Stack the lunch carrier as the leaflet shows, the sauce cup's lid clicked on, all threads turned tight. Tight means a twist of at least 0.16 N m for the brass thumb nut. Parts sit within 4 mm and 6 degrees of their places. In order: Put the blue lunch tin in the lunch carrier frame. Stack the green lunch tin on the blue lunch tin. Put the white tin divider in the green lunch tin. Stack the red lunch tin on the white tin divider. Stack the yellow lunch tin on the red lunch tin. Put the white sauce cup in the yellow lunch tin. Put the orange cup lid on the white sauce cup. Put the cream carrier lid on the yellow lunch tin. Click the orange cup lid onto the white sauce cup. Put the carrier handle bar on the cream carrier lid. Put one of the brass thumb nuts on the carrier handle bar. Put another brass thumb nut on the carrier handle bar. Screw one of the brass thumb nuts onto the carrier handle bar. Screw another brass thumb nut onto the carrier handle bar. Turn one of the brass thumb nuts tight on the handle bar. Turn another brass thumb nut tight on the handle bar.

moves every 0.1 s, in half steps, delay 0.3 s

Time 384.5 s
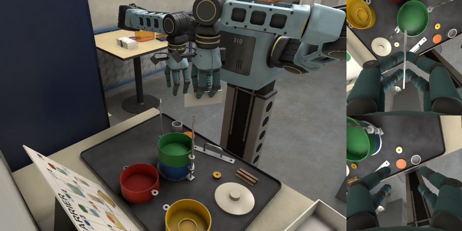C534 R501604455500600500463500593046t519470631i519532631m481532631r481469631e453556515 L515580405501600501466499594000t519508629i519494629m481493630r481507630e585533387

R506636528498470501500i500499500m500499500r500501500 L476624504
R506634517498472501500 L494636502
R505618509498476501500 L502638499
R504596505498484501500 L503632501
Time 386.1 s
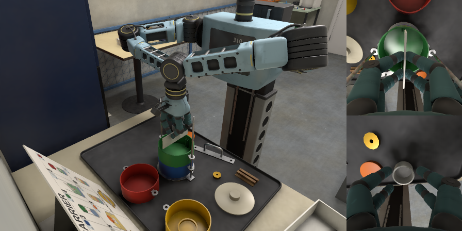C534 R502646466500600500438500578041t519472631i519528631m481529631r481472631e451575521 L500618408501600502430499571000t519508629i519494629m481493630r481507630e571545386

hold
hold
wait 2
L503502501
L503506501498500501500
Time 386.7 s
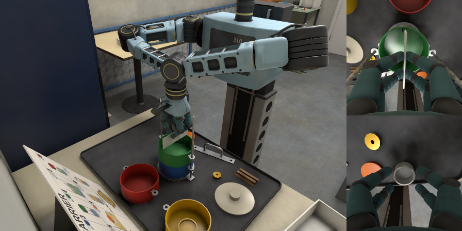C534 R502646465500600500438500578041t519472631i519528631m481529631r481472631e451575520 L500618408501600502430499571000t519508629i519494629m481493630r481507630e571545386

L504512501
L503518501t500492496i500513493
L503524501
L503526501
L503526501
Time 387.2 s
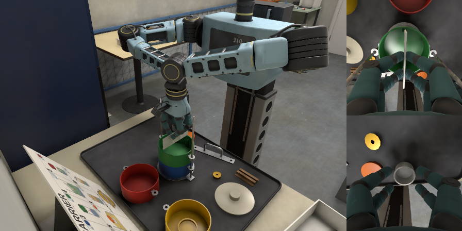C534 R502646465500600500438500578041t519472631i519528631m481529631r481472631e451575520 L500620408500600501430499571000t519508629i519494629m481493630r481507630e571545386

L503524501
hold
hold
hold
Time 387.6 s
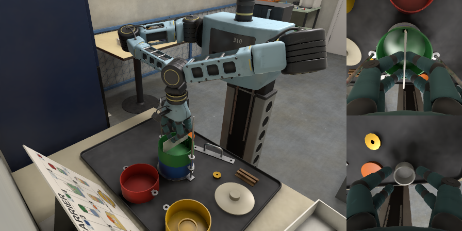C534 R502646465500600500438500578041t519472631i519528631m481529631r481472631e451575520 L500624408500600501430500571000t519508629i519494629m481493630r481507630e570547386

hold
L503500501
hold
L503502501
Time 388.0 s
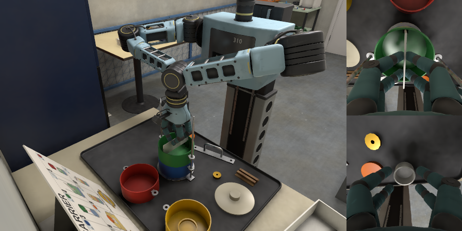C534 R502646465500600500438500578041t519472631i519528631m481529631r481472631e451575520 L501625408500600501430499571000t519508629i519494629m481493630r481507630e570547386

L501508502
L501518502
L500524500
L502528499
L503528501
L503526501t500494498i500510495m500512494r500487494
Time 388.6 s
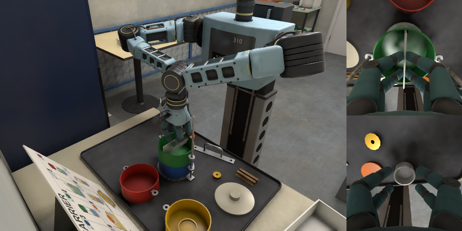C534 R502646465500600500438500578041t519472631i519528631m481529631r481472631e451575520 L500628408500600501430499571000t519508629i519494629m481493630r481507630e570548386

L503518501t500498499i500503498m500504498r500496498
Lt500501500i500499500m500499500r500501500
Lt500503500i500497500m500497500r500503500
Lt500503500r500503500
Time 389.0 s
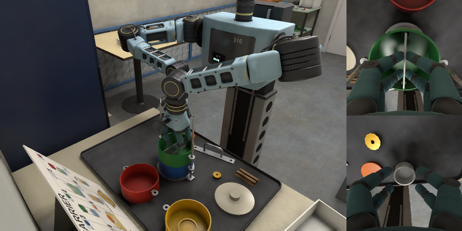C534 R502646465500600500438500578041t519472631i519528631m481529631r481472631e451575520 L500632408500600501430500571000t519508630i519494629m481493630r481507630e569550386

Li500498500
Li500497500m500497500r500502500
Lt500502501i500496501m500496501r500503501
L503496501t500502501i500496501m500496501r500503501
L503478501t500502501i500497501r500503501
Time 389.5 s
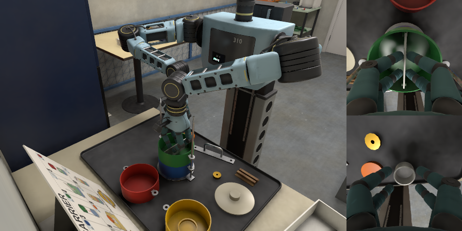C534 R502646465500600500438500578041t519472631i519528631m481529631r481472631e451575520 L500632408500600501430499571005t519512630i519490630m481490630r481511630e569551385

L501456502t500502501i500497501
L501424502
L501398502m500499500r500501500
L503378501e520450510
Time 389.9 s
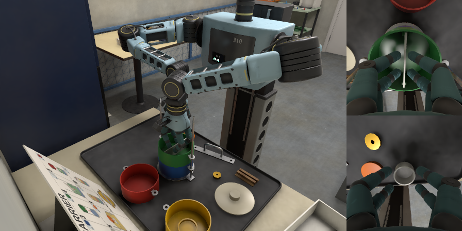C534 R502646465500600500438500578041t519472631i519528631m481529631r481472631e451575520 L500630408500600501430499571011t519514631i519486631m481486631r481514631e569550385

L504368501e520446514
L503364501
L503366501
L503376501
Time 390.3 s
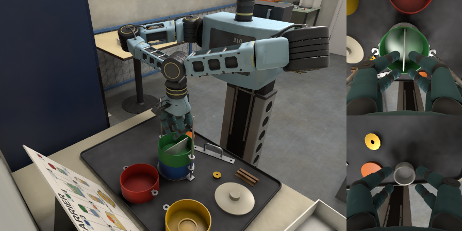C534 R502646465500600500438500578041t519472631i519528631m481529631r481472631e451575520 L500613408500600501430499571013t519515631i519485631m481485631r481515631e573542387

L503394501
L503428501
hold
hold
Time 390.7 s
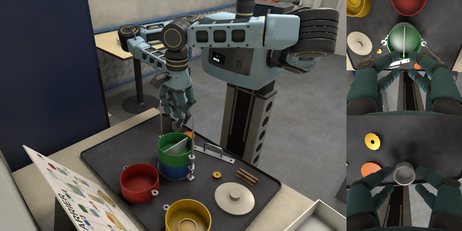C534 R502646465500600500438500578041t519472631i519528631m481529631r481472631e451575520 L501593408500600501430499571013t519515631i519485631m481485631r481515631e575536389

L503494501
hold
hold
L491490493500494500500t500506500i500494500m500494500r500506500
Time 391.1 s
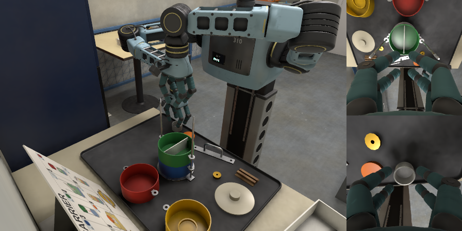C534 R502646465500600500438500578041t519472631i519528631m481529631r481472631e451575520 L501588408500600501430499571013t519515631i519485631m481485631r481515631e575534390

L479486482499486503500t500518500i500482500m500482500r500518500
L455496463499476503500t500529500i500471500m500471500r500529500
L434516447498468505500t500535500i500464500m500464500r500536500
L419538434498462505500t500537498i500461498m500461498r500539498
L413554429496458508500t500528496i500469496m500469496r500531496e428536524
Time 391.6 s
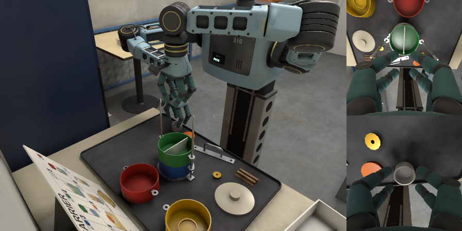C534 R502646465500600500438500578041t519472631i519528631m481529631r481472631e451575520 L499587406500600501427499568035t519526632i519475631m481475631r481525631e573534391

L416572430496456508500
L424584436496454508500
L434600445496454508500
R503498501 L445612454496454508500
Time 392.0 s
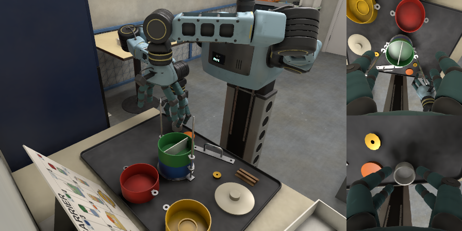C534 R502646465500600500438500578041t519472631i519528631m481529631r481472631e451575520 L486593396498600500415498552112t519568630i519434630m481434630r481566630e563540394

L457622464497454510500
L469628473497456510500
L481632481499456509500
L489630487499458509500
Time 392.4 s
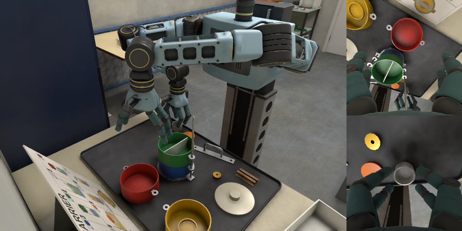C534 R502646465500600500437500578041t519472631i519528631m481529631r481472631e451575520 L474610387495600498404495527112t519571628i519429628m481429628r481571628e554550397

L496616495498466507500
L499594498498476505500
L501562502
hold
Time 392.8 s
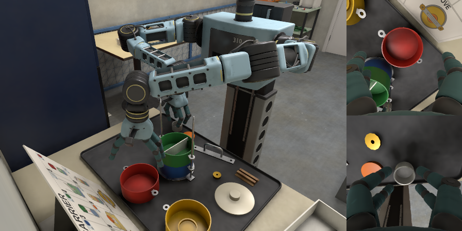C534 R502645465500600500438500578041t519472631i519528631m481529631r481472631e451575520 L471630384492600496400492505112t519571628i519429628m481429628r481571628e551560397

hold
hold
hold
hold
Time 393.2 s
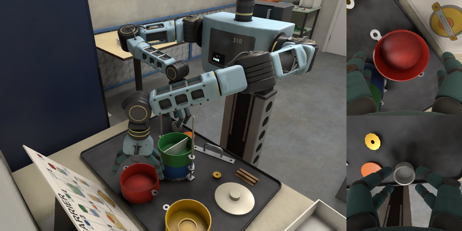C534 R502646465500600500438500578041t519472631i519528631m481529631r481472631e451575520 L471638384491599495400491499112t519571628i519429628m481429628r481571628e550563397

L505502502
L506508506
L506520506
L506534504
L503540503
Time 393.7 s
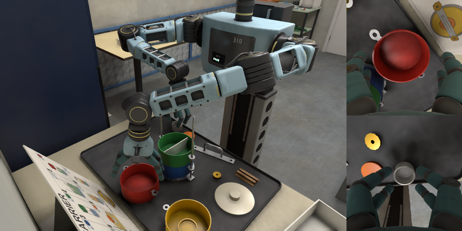C534 R502646465500600500438500578041t519472631i519528631m481529631r481472631e451575520 L471639384490599495400490499112t519571628i519429628m481429628r481571628e550563397

L503542501
L503538501
L503532501t500494503i500506503m500504503r500495503
L503524501t500488503i500512503m500510503r500489503
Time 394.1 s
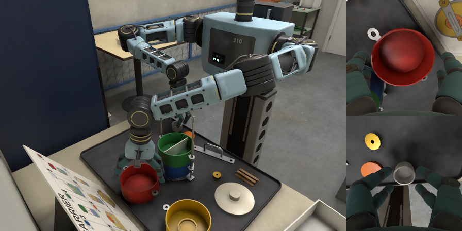C534 R502646465500600500438500578041t519472631i519528631m481529631r481472631e451575520 L472644385491599495400490499112t519571628i519429628m481429628r481571628e550566397

L503514501t500488502i500512502m500511502r500488502
Lt500498501i500504502m500504502r500496502
L503508501t500491504i500516506m500515505r500485505
Lt500482506i500529507m500528507r500471507
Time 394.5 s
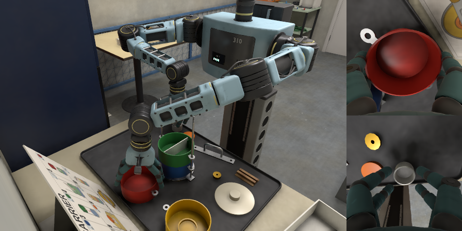C534 R502645465500600500438500578041t519472631i519528631m481529631r481472631e451575520 L472648385490599495400490499112t519566630i519432629m481432629r481567630e549569398

L503508501502500499500t500478505i500534506m500532506r500466506
L503506501i500532506m500530506r500467506
L503500501m500528505
L503484501t499479505
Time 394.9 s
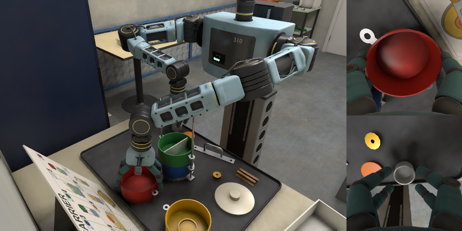C534 R502645465500600500438500578041t519472631i519528631m481529631r481472631e451575520 L472648385490599495401490499112t519566630i519435630m481435631r481566630e549569398

L502462499
L501426496
L499394490e504446501
L495376481
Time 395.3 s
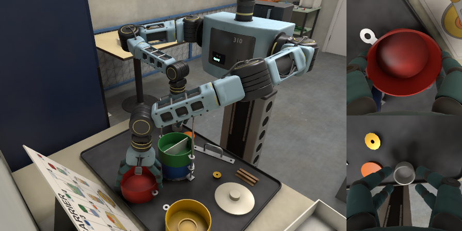C534 R502646465500600500438500578041t519472631i519528631m481529631r481472631e451575520 L472648385490599496400490499112t519566630i519435630m481436631r481566630e549568397

L491368469
L489362468500502500500
L490360472
L496358484
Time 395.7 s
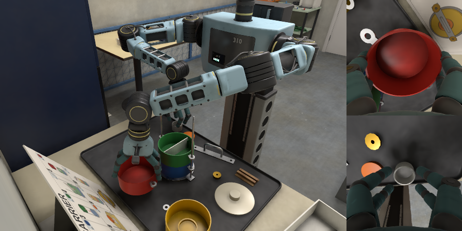C534 R502645465500600500438500578041t519472631i519528631m481529631r481472631e451575520 L470630382490599496400490499112t519566630i519435630m481436631r481566630e550560398

L504358494
L520362514500502500500
L537370531
L557388552
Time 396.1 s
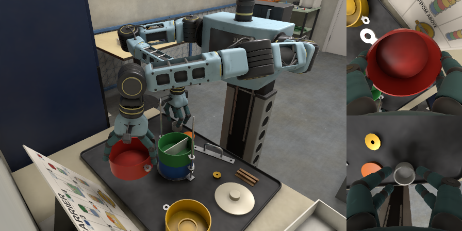C534 R502646465500600500438500578041t519472631i519528631m481529631r481472631e451575520 L469608378490599496400490500112t519566630i519435630m481436631r481566630e549553401

L577406566500502500500
L591428582e596422466
L600444589e598430471
L605460596e596440478
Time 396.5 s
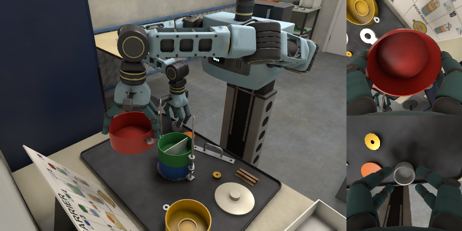C534 R502646465500600500438500578041t519472631i519528631m481529631r481472631e451575520 L474591383490599496400490500112t519566630i519435630m481436631r481566630e557541398

L605476596
L595506587502502499500t499478505i501530505m501526505r501467506
L581536573
L556558548
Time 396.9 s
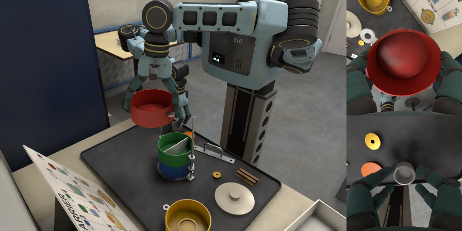C534 R502646465500600500438500578041t519472631i519528631m481529631r481472631e451575520 L488582397489599495401489501112t519566630i519435630m481436631r481566630e573530394

L531564527
L514550514
L506528506
hold
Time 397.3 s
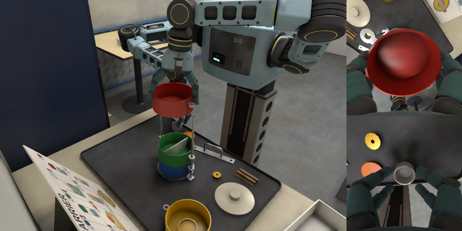C534 R502645465500600500438500578041t519472631i519528631m481529631r481472631e451575520 L500587407489599495401489502112t519566630i519436630m481436631r481566630e580529391

hold
hold
hold
L501500502
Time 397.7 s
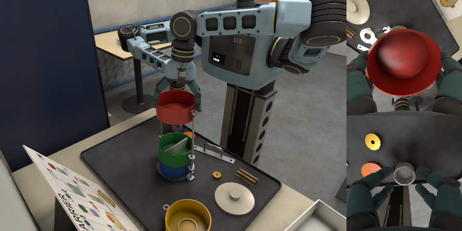C534 R502646465500600500438500578041t519472631i519528631m481529631r481472631e451575520 L501592408490599496401490502112t519566630i519436630m481436631r481566630e580530390

L501502502501500502500i501529505m501526505r501466506
L501508502
L501512502
L501518502
L503518501
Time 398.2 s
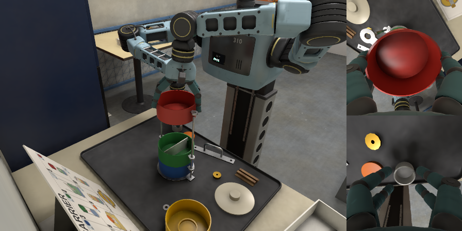C534 R502646465500600500438500578041t519472631i519528631m481529631r481472631e451575520 L500593408489599496401489502112t519566630i519435630m481436631r481566630e580531390

L503514501
hold
Li501529506m501525505r501466506
hold
